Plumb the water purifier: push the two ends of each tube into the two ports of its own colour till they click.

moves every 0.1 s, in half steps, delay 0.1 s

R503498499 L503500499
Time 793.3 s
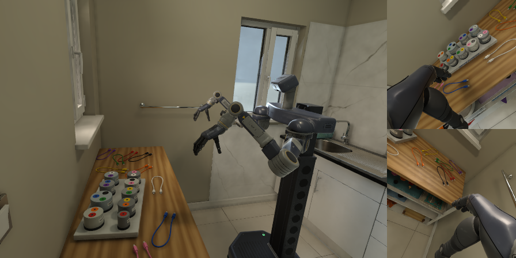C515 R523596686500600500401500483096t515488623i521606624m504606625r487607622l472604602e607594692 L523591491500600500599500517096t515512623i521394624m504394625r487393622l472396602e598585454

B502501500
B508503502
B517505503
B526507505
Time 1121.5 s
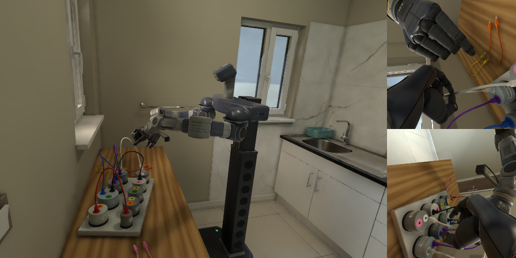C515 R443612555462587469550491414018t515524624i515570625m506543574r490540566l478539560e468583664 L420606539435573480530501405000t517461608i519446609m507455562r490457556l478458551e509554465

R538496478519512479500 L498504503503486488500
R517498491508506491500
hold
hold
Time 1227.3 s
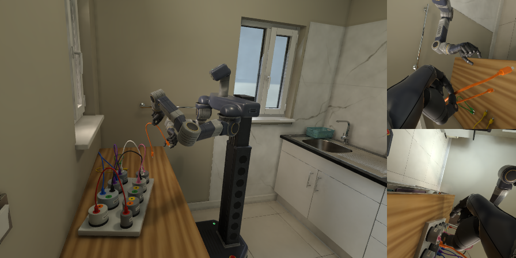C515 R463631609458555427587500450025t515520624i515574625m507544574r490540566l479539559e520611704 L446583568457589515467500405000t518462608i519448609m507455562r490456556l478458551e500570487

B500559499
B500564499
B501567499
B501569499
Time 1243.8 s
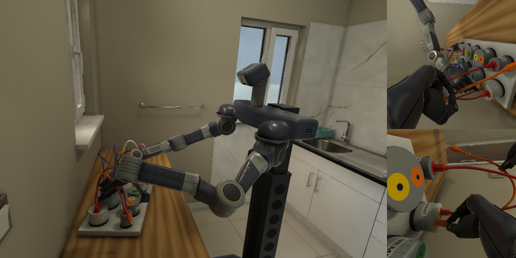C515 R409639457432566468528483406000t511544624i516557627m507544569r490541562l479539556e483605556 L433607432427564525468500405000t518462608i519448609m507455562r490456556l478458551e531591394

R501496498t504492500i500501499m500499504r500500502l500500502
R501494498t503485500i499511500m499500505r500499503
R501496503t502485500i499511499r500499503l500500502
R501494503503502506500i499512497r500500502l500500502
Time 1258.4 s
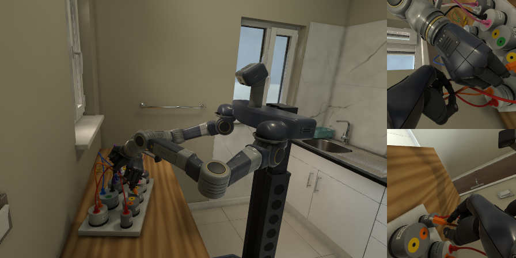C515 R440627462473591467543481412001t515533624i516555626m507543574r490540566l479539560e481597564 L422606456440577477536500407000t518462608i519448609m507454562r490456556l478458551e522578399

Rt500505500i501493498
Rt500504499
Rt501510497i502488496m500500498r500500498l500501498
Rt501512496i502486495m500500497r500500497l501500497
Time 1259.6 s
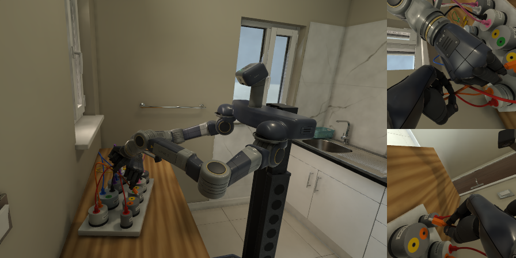C515 R440627462473591467543481412000t516536625i517550625m507543566r490540560l479539553e481597564 L422606456440577477536500407000t517462607i519447608m507455564r490457557l478459551e522578399

Lt500513500i498484500m499501509l501501507
Rm500501498r500501498 Lt500512501r500500502
Rl500501499 Lt500505499i499496500r500500502
Lt500501500r500500502
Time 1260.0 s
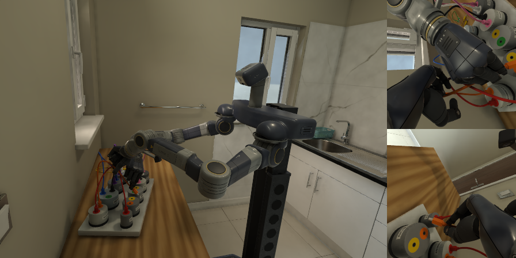C515 R440627462473591467543481412000t516536625i517550625m507544564r490541557l479540551e481597564 L422606456440577477536500407015t517474607i517431608m506457574r490459562l479461559e522578399

Rm500501499r499501499 L503494502i500501500
Rl500501500 L513478505r500500502
Rr499501499 L527460506
L545452498
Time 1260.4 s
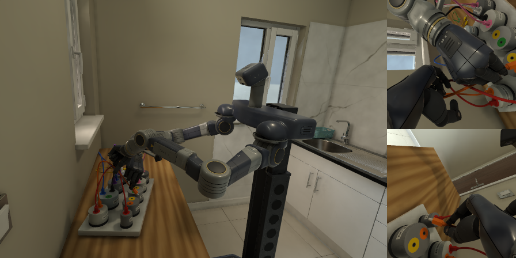C515 R440627462473591467543481412000t516536625i517550625m507545563r490542556l478542551e481597564 L423602456440576477536500407015t517475607i517432608m506457574r490459564l479461559e523576398

R504498500 L561458487r500501501
L568478470e545496459
L571502458e557506452
L572514451e567516451
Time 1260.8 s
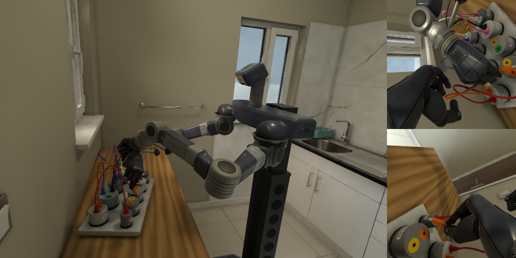C515 R440627462473591467543481412000t516536625i517550625m507545563r489543556l478542551e481597564 L434596453440576477536500407015t517474607i517432608m506457574r490460566l479461559e529574392

R502500501499500502500 L570514450e569520457
R502500501497498512500 L570512450
R503504502497496526500 L570518455
R502508504495496536500 L558538471501506498500
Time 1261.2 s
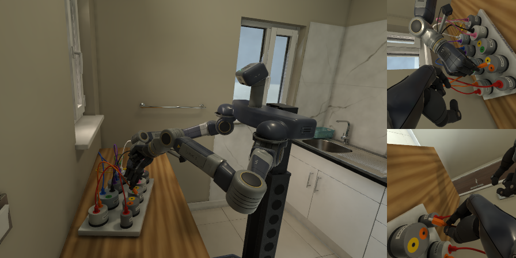C515 R440627462470589467544482412000t516536625i517550625m507545563r489543556l478542551e482598565 L449599442440576477536500407015t517474607i517432608m506457574r490460566l479461559e545578382

R501512503495494545500e515518527 L543560490500512496500
R501514503494494547500e518520529 L518574513500516496500
R501514503494494547500 L497578529500518496500
R501512503493496540500 L492570530500516496500e488536514
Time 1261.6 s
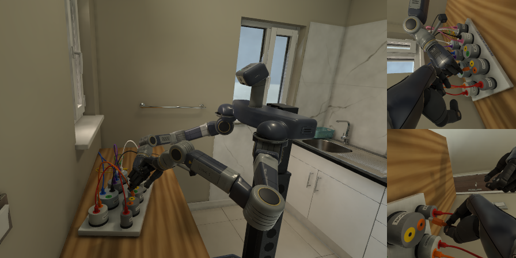C515 R439629462445575462552494415000t516536625i517550625m507545563r489543556l478542551e485602571 L458610439439577482529500404015t517474607i517432608m506457574r490460566l479461559e555588379

R501508503496496530500 L495554525501514498500e489526512
R503502502497498517500 L498530515
hold
Rt500512496
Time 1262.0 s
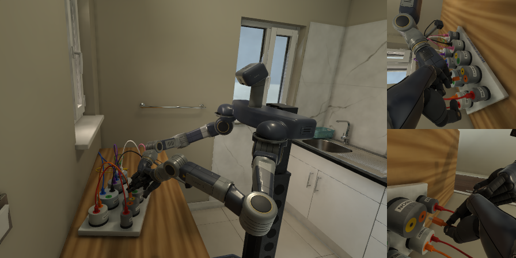C515 R438630462431559458554504416000t516536625i517550625m507545563r489543556l478542551e489607574 L456623445439579488519500402015t517474607i517432608m506457574r490460566l479461559e553594382

R502498501500500500500
hold
hold
hold
L502498501
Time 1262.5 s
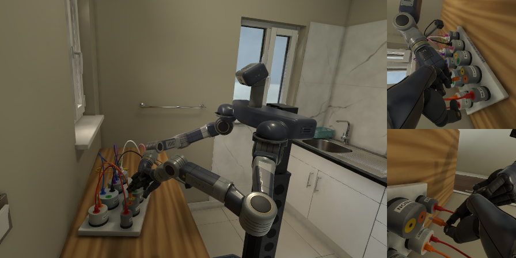C515 R438630462431559458554504416000t516536625i517550625m507545563r489543556l478542551e489607574 L456623444439579488519500402015t517474607i517432608m506457574r490460566l479461559e553594382

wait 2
R501504503499500506500 L502498501
R502510504495500513500
R505512503493500517500
R506514501492500518500
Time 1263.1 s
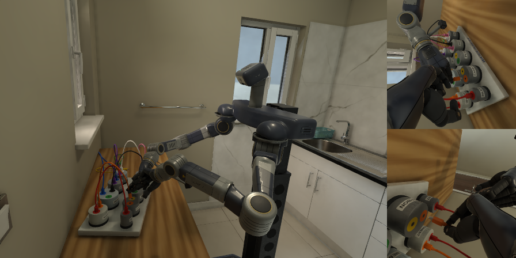C515 R438632462427552457554506416000t516536625i517550625m507545563r489543556l478542551e492610575 L456622444439579488519500402015t517474607i517432608m506457574r490460566l479461559e552594382

R503514502495500513500i502488495
R502512501498500508500
R503506499
hold
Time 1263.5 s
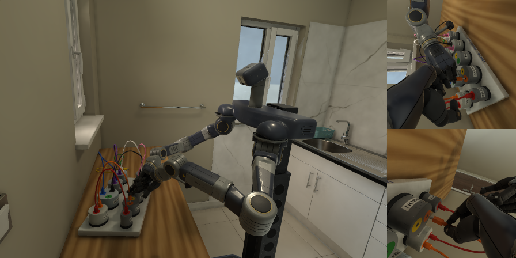C515 R438634462423546455553507416000t516537624i517551625m507545563r489543556l478542551e494613576 L456622444439579488519500402015t517474607i517432608m506457574r490460566l479461559e552594382

hold
hold
hold
hold
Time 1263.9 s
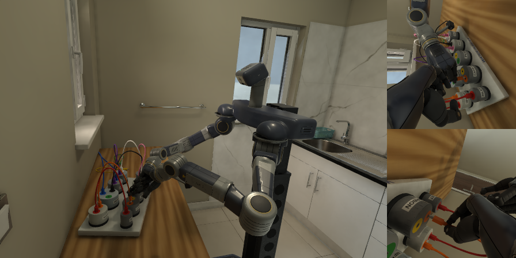C515 R438634462423546455553507416000t516537624i517550625m507545563r489543556l478542551e494614576 L456622444439579488519500402015t517474607i517432608m506457574r490460566l479461559e552594382

hold
R501498503495500504500
R502498504492500509500
R503500502492500509500
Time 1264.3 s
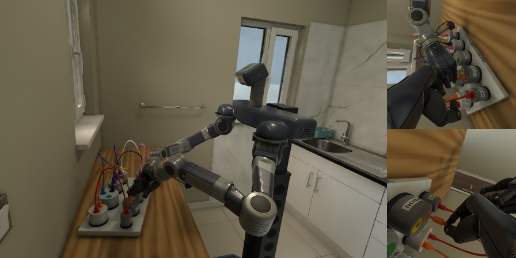C515 R438634462422542454553507416000t516537624i517550625m507545563r489543556l478542551e496615577 L456623444439579488519500402015t517474607i517432608m506457574r490460566l479461559e552594382

R503502502493500508500
hold
hold
hold
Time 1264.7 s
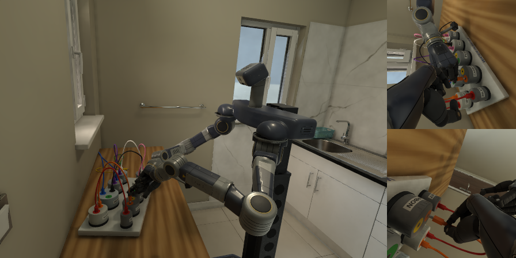C515 R438634463420538453553506415000t516537624i517550625m507545563r489543556l478542551e498617577 L456622444439579488519500402015t517474607i517432608m506457574r490460566l479461559e552594382

R502504501499500502500
R503510499500500504500
R503514499500500504500
R502512501
R501510503t501512496i503486495
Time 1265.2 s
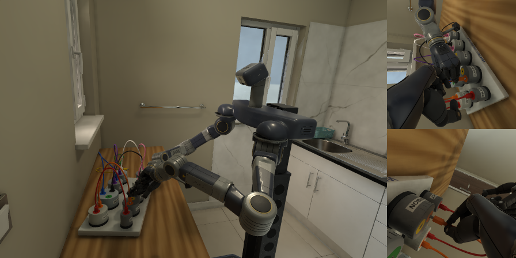C515 R438636462420536453553507415000t516537624i517551625m507545563r489543556l478542551e499618577 L456622444439579488519500402015t517474607i517432608m506457574r490460566l479461559e552594382

Rt501514495i503484493
R502508501t501517494i503481492
Rt502519493i501479490
Rt502521492i503477489
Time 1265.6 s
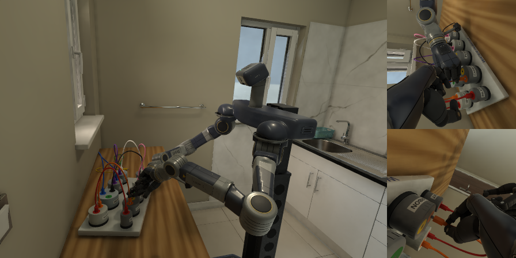C515 R438637462419535453553507415000t515537624i518551626m507545563r489543556l478542551e499619577 L456622444439579488519500402015t517474607i517432608m506457574r490460566l479461559e552594382

Rt504523491i505476488
hold
hold
R502510504
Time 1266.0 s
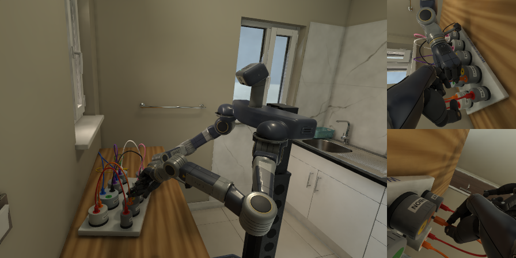C515 R438637462419535453553507415000t514537624i517550625m507545563r489543556l478542551e499619577 L456622444439579488519500402015t517474607i517432608m506457574r490460566l479461559e552594382

R502518504
R501524505e502502501
R501524505e502502501
R502522504e503502499
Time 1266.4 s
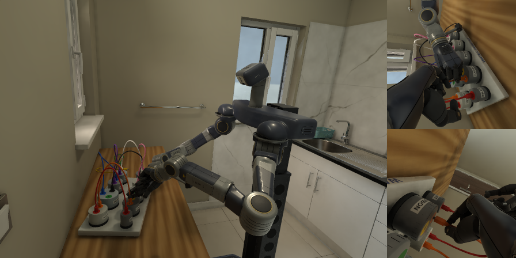C515 R438638463419535452553507415000t514537624i517551625m507545563r489543556l478542551e499619577 L456622444439579488519500402015t517474607i517432608m506457574r490460566l479461559e552594382

hold
Ri505475488
hold
hold
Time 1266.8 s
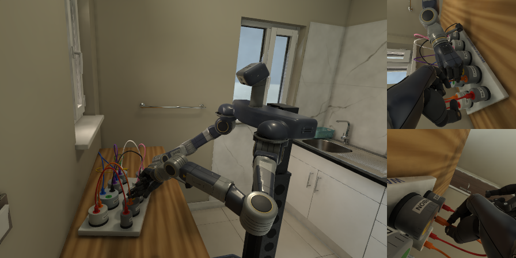C515 R438638463419534453552506415000t513537624i517551625m507545563r489543556l478542551e500619577 L456622444439579488519500402015t517474607i517432608m506457574r490460566l479461559e552594382

Rt505523491
hold
R503524502
R502534504
R501540505
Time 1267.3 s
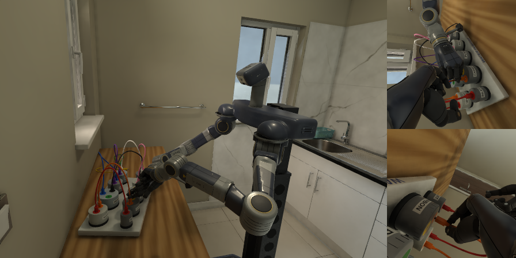C515 R438639463419534452552506415000t512537624i517551625m507545562r489543556l478542551e500619577 L456622444439579488519500402015t517474607i517432608m506457574r490460566l479461559e552594382

R500544507
R496542511
R493536519
R495534520
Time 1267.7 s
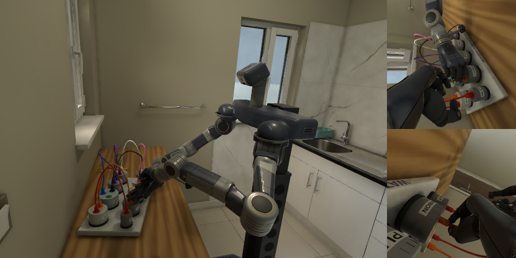C515 R438641463419533452553506415000t506540622i516552626m507545562r489543556l478542551e501621577 L457622444439579488519501402015t517474607i517432608m506457574r490460566l479461559e552594382

hold
hold
hold
hold
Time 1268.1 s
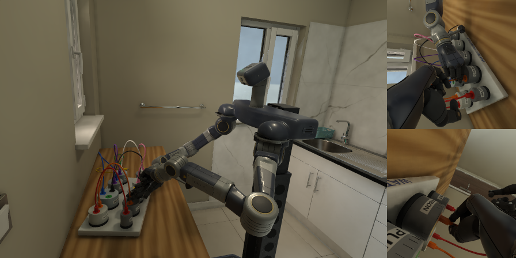C515 R437641463419533452552505415000t507543622i516555626m507545562r489543556l478542551e502621577 L457622444439579488519501402015t517474607i517432608m506457574r490460566l479461559e552594382

hold
hold
hold
hold
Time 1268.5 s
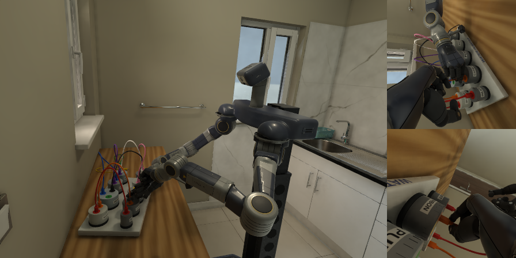C515 R437641464419533452552505415000t507543622i516555627m507545562r489543556l478542551e502621577 L457622444439579488519501402015t517474607i517432608m506457574r490460566l479461559e552594382

hold
hold
hold
hold
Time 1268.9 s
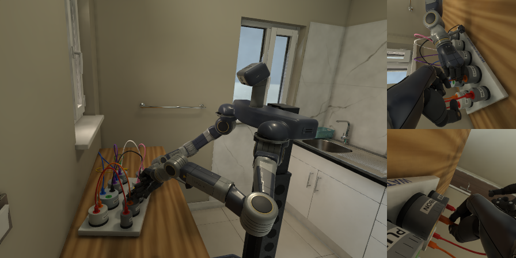C515 R437641464419534452552505415000t507544621i516555627m507545562r489543556l478542551e502621577 L457622444439579488519501402015t517474607i517432608m506457574r490460566l479461559e552594382

R506522510
R510510503
R513498498e486484504
R515488497e486484501
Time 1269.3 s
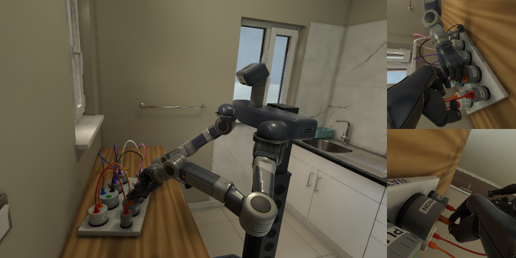C515 R437641463419535453552506415000t509543622i516553626m507545562r489543556l478542551e500619577 L456623444439579489519500402015t517474607i517432608m506457574r490460566l479461559e552594382

R514488499e493490500
hold
hold
hold
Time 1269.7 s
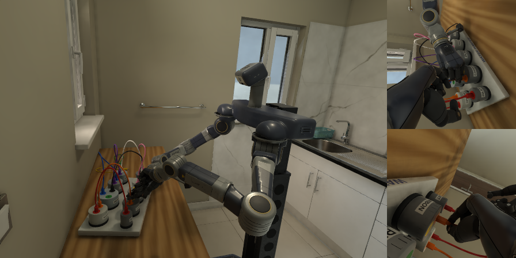C515 R438640463419536453552507415000t512541623i517551626m507545562r489543556l478542551e499618577 L456622444439579488519500402015t517474607i517432608m506457574r490460566l479461559e553594382

Ri505475488
Rt505510496i503485493m500499503r500499502l500499501
Rt504495500i500504499m500498507r500499503l501498505
Rt503484501i498517500m500499507r501498508l501497506
Rt502483501i498521500m500500506r500499505l501498507
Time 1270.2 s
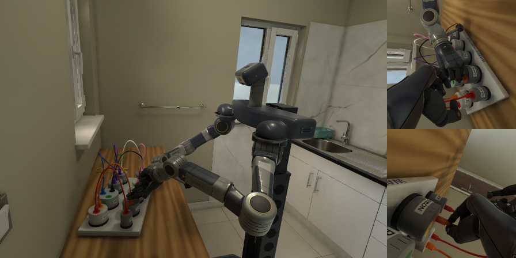C515 R438640462419536453553507415000t513538623i517552625m507543567r490542558l478540553e499618577 L456622444439579488519500402015t517474607i517432608m506457574r490460566l479461559e553594382

Rt501485501m500500502
Rt500494501i499507500m500500502r500500502
Rt500499500i500501500m500500502r500500502
R503498502l500500501 L504498500
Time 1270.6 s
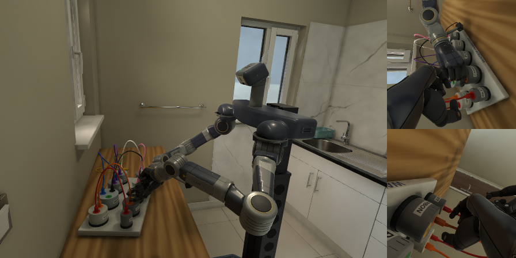C515 R439639463420536453553507415020t515522624i515571625m507544571r490541564l479539559e499618578 L456622444439579488519500402015t517474607i517432608m506457574r490460566l479461559e553594382

R521492512m499500502r500500502 L523492497
R542484524t500501500m499500502 L543484493
R561480535 L560478488
R571478541m500500501 L570476487
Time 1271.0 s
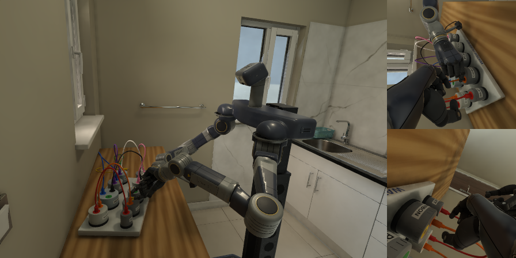C515 R444637466420536453553507415019t515523624i515571625m506543573r490541566l478539560e502619580 L462620443439579488519500402015t517474607i517432608m506457574r490460566l479461559e556594380

R575478543i500499500 L572476486e562496485
R572478544 L569478484e560492488
R563480539 L561480487e552494493
R549484531 L550482489e543496497
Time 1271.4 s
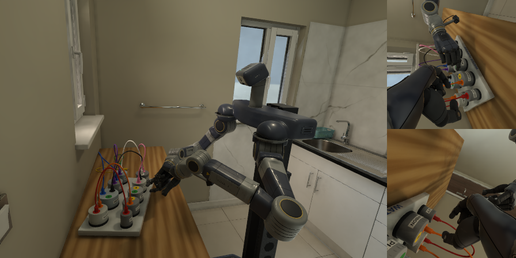C515 R462632476419536453553507415018t515524624i515570625m506543574r490541566l478539560e519626590 L479615439439578488519501402015t517474607i517432608m506457574r490460566l479461559e573593377

R528492516 L529490494
L510498499
hold
hold
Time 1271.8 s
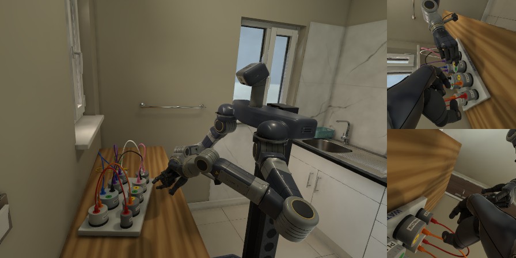C515 R465631478420536453553507415018t515524624i515570625m506543574r490541566l478539560e522626591 L482614438439579488519500402015t517474607i517432608m506457574r490460566l479461559e577593377

hold
hold
L503498502
hold
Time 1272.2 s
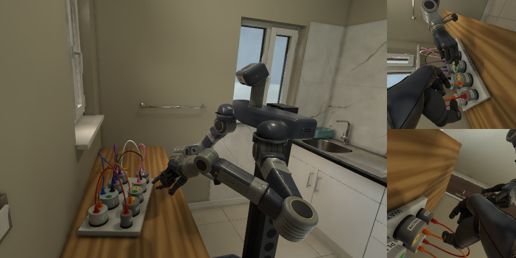C515 R465631478420536453553507415018t515524624i515570625m506543574r490541566l478539560e522626591 L482614438439579488519500402015t517474607i517432608m506457574r490460566l479461559e576593377

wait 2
Lt500502504i499496506
Lt501512513i498485515
Lt500526517i498471516
Lt500531513i499468509
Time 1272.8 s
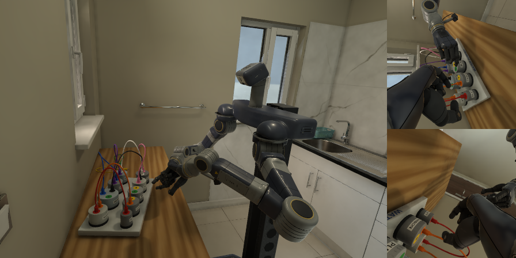C515 R465631478420536453553507415018t515524624i515570625m506543574r490541566l478539560e522626591 L482614438439579488519500402021t518477611i516426615m506457574r490460566l479461559e576593377

Lt500527504
Lt498514499
Lt498506499
Lt498502499
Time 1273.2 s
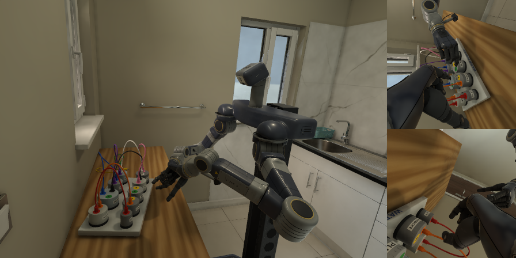C515 R465631478420536453553507415018t515524624i515570625m506543574r490541566l478539560e522626591 L482614438439579488519500402069t518510624i515395624m506457574r490460566l479461559e576593377

Lt499501500
Rt500497501i500504501
Rt500487502i499515502
Rt500474501i500527500
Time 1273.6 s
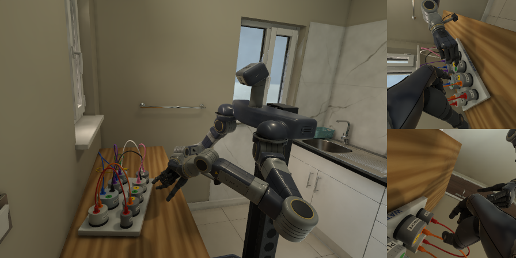C515 R465631478420536453553507415019t515523624i515571625m506543574r490541566l478539560e522626591 L482614438439579488519500402071t515512623i515394624m506457574r490460566l479461559e576593377

Rt500469498i500529498
Rt500476497i500521497
hold
Ri500503499
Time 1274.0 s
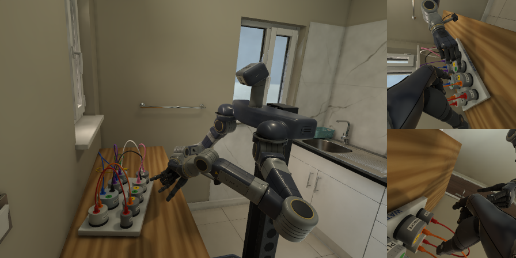C515 R465631478420536453553507415068t515491624i515604624m506543574r490541566l478539560e522626591 L482614438439579488519500402072t515512623i515394624m506457574r490460566l479461559e576593377

hold
hold
R502482501504506486500t500507501i500487501 L508502502499504502500t500491502i500507502
R502464501509514473500t500511501i500489501 L513504501501508503500t500487502i500511502
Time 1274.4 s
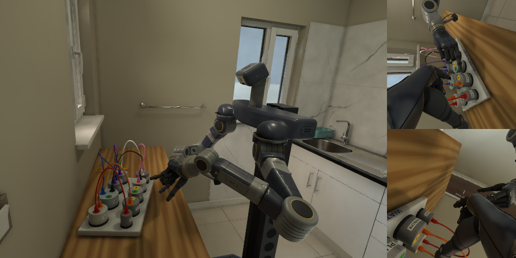C515 R465631478420537453552507415071t515488623i515605624m506543574r490541566l478539560e522626591 L482614438439579488519500402071t515512623i515395624m506457574r490460566l479461559e576593377

R501452498513520461500t500514501i500487500 L519508499501510505500t500487501i500511501
R499444497515524453500t500511497i500487488e402462453 L521510500501510505500t500491500i500512500
R498438496517526450500t500511491i501486483 L522512501500512507500t500495500i500510500
R498436496517526450500t501513483i501489484 L525514501500516507500i500511500
